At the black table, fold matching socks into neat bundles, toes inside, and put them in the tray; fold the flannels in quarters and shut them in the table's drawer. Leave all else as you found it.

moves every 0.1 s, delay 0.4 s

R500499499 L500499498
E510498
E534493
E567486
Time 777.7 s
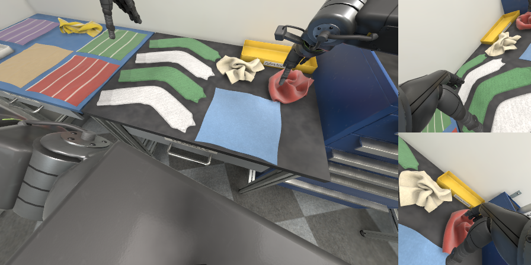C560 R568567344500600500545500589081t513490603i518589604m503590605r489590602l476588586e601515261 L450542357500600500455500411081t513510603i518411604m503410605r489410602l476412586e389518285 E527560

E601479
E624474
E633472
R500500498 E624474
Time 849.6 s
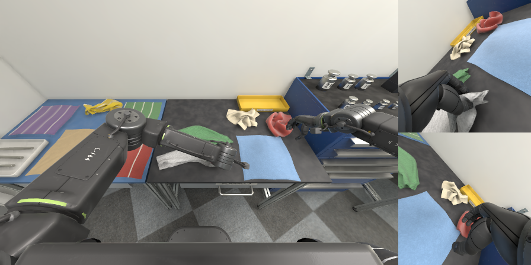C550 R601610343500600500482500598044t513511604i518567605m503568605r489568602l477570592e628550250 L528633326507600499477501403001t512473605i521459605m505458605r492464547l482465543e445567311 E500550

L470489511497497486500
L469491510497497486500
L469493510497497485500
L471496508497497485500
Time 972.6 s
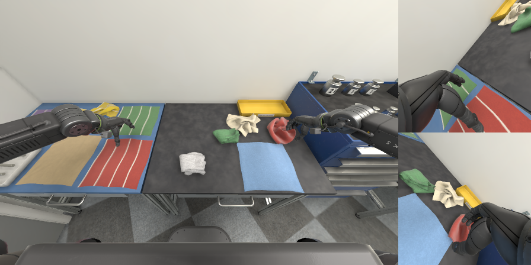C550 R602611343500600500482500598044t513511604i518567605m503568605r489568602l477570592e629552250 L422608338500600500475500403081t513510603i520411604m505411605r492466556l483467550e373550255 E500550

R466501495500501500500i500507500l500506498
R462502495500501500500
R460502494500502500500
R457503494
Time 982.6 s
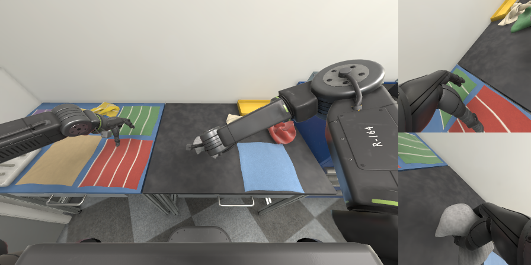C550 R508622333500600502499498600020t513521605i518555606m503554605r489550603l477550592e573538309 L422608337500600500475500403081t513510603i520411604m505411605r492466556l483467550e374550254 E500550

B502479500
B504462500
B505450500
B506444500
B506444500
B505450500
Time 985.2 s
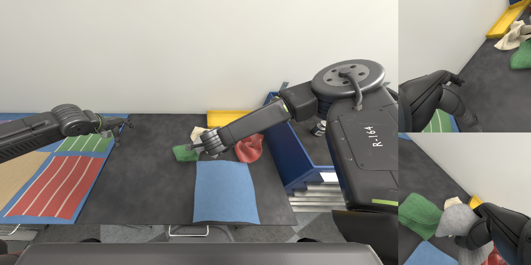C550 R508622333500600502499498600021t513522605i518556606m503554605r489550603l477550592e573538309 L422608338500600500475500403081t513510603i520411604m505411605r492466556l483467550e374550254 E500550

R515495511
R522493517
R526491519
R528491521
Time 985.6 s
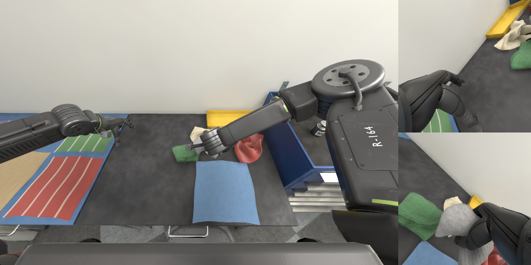C550 R508622334500600502499498600021t513522605i518556606m503554605r489550603l477550592e573538309 L422608337500600500475500403081t513510603i520411604m505411605r492466556l483467550e374550254 E500550

R530492523
R531493526
R533493528500500500500e527505488
R535495529e527507488
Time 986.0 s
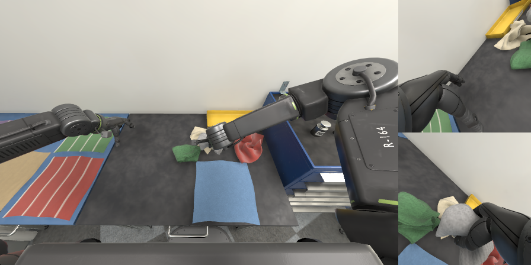C550 R515620340500600501499499600021t513522605i518556606m503554605r489550603l477550592e580536307 L422608337500600500475500403081t513510603i520411604m505411605r492466556l483467550e373550254 E500550

R537495531e525508488
R537496532500500500500e523511489
R537497533e520513490
R537499534500501500500
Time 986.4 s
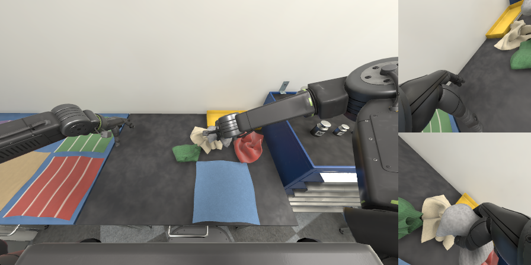C550 R525618349500600501499499600021t513522605i518556606m503554605r489550603l477550592e589536303 L422608337500600500475500403081t513510603i520411604m505411605r492466556l483467550e374550254 E500550

R537500535
R537502535
R536503535501500500500
R535506534502500500500
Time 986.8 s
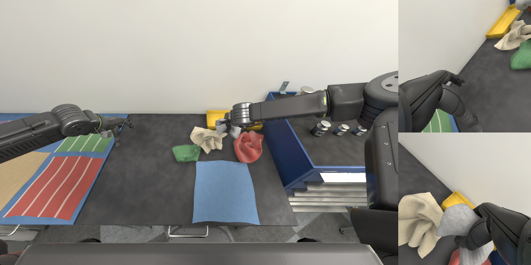C550 R537617360500600500499500600021t513522605i518556606m503554605r489550603l477550592e595540299 L422608337500600500475500403081t513510603i520411604m505411605r492466556l483467550e373550254 E500550

R533509534e500517502
R532511533502500500500e498521504
R531513532e494519506
R529514530502500500500e491516507
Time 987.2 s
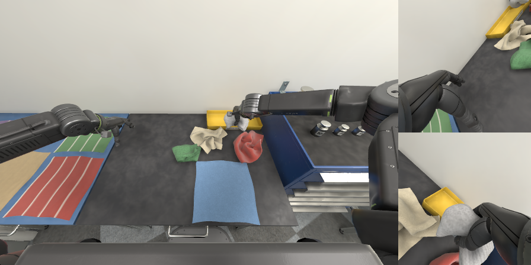C550 R549618372500600500499500600021t513522605i518556606m503554605r489550603l477550592e597541299 L422608337500600500475500403081t513510603i520411604m505411605r492466556l483467550e373550254 E500550

R526514528e488516509
R524514526
R521514525502500499500
R520514522
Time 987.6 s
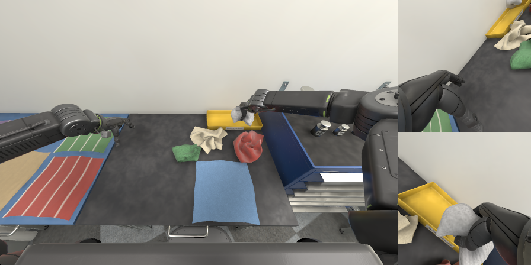C550 R559622383500600502499498600021t513522605i518556606m503554605r489550603l477550592e596547300 L422608337500600500475500403081t513510603i520411604m505411605r492466556l483467550e373550254 E500550

R516512519
R511508513
R505504506
hold
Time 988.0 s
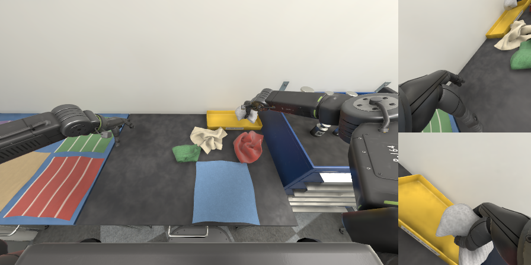C550 R565627390500600502499498600021t513522605i518556606m503554605r489550603l477550592e592553302 L422609337500600500475500403081t513510603i520411604m505411605r492466556l483467550e373550254 E500550

hold
hold
hold
hold
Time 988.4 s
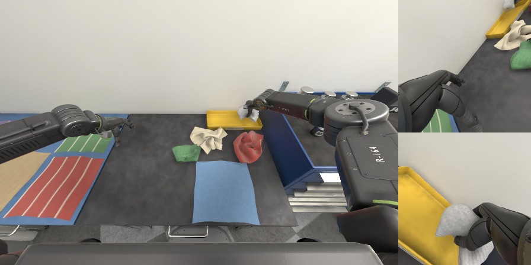C550 R569630395500600503499497600021t513522605i518556606m503554605r489550603l477550592e589556304 L422609337500600500475500403081t513510603i520411604m505411605r492466556l483467550e373550254 E500550

hold
R499499498
hold
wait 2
R501503501
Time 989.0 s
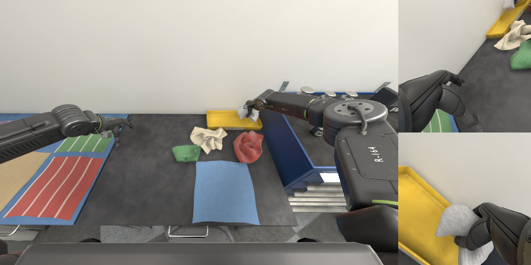C550 R569630395500600503499497600021t513522605i518556606m503554605r489550603l477550592e589556304 L422609337500600500475500403081t513510603i520411604m505411605r492466556l483467550e373550254 E500550

R501508503
R502513504
R501516504
R502518503
R501520501
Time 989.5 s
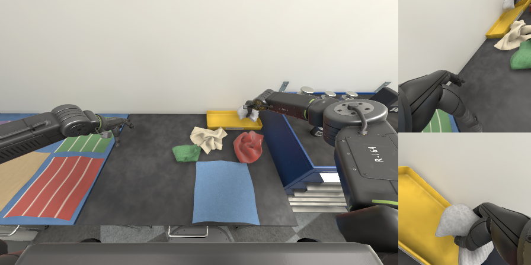C550 R569630395500600503499497600021t513522605i518556606m503554605r489550603l477550592e588557304 L422609337500600500475500403081t513510603i520411604m505411605r492466556l483467550e373550254 E500550

R502521500
R502520499
R501518499
R501515498
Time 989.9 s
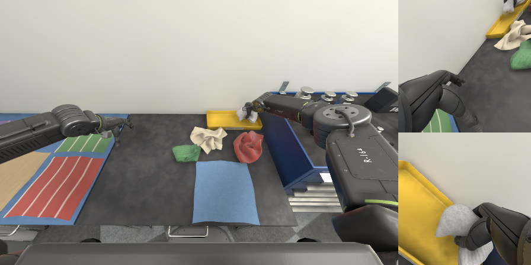C550 R569636397500600503499497600021t513522605i518556606m503554605r489550603l477550592e585562305 L422609337500600500475500403081t513510603i520411604m505411605r492466556l483467550e373550254 E500550

R501509498
hold
hold
hold
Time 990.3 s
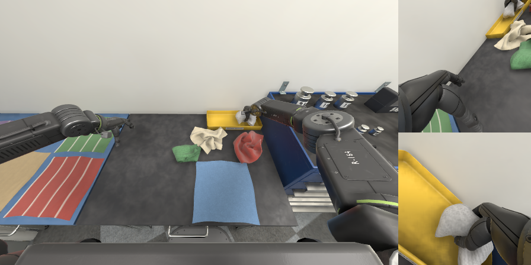C550 R569642397500600503499497600021t513522605i518556606m503554605r489550603l477550592e582567305 L422609337500600500475500403081t513510603i520411604m505411605r492466556l483467550e373550254 E500550

hold
hold
hold
R500501498501500500500
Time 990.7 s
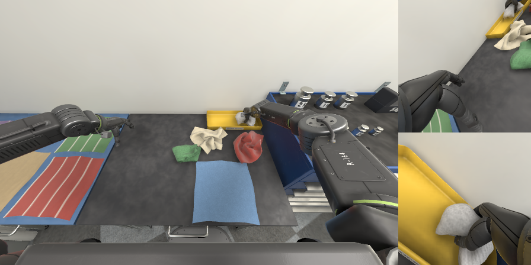C550 R570644397500600504499496600020t513522605i518556606m503554605r489550603l477550592e581568306 L422609337500600500475500403081t513510603i520411604m505411605r492466556l483467550e373550254 E500550

R500502497t499497501i500504501m500506502r500506501l499507501
Rt499484501i500517501m500518502r500519502l498517501
Rt499476500i500526500m500527501r500531500l499530497
Rt500477499i500525498r501526499l500522497
Ri500519497m500521498r501515498l500516496
Rt500494499i500512497m500514497r500506498l501507497
